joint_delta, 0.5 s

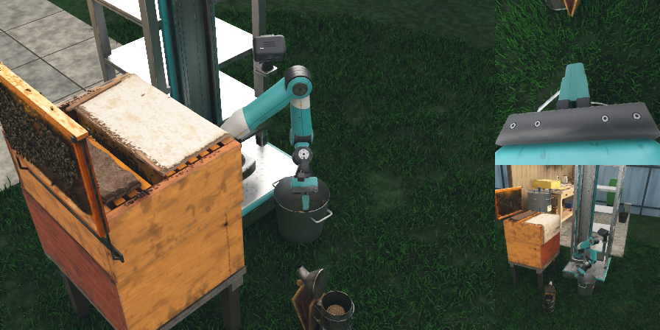R joints -51 43 142 50 -2 -85, 559 -15 263, 58 -50 -64, -65 -76 0, 0. Torso joints 38. Camera 1629 -1229 1790, -58 51 -63, 68 73 -3

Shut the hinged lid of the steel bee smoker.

R731545374502519407500
